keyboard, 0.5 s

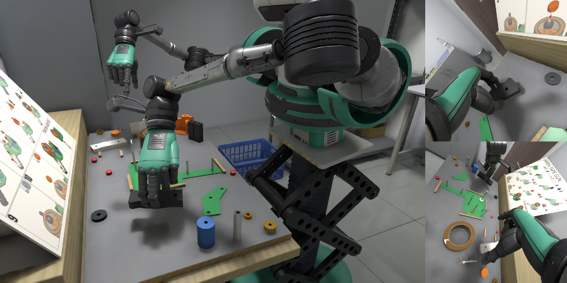R -257 229 851, 0 100 0, 0 0 -100, 72, tips 15 -12 123, 16 106 124, 6 44 75, -10 40 66, -21 39 60. L -124 351 472, -1 100 0, 0 0 100, 32, tips 15 -23 124, 24 -69 125, 6 -69 125, -10 -41 57, -22 -41 51. Base. Camera 440, 0 43 90, 100 1 0

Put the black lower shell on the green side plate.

L> d20 r4 w42 e36 x14 ring 0 -1 -1 little 0 -1 0
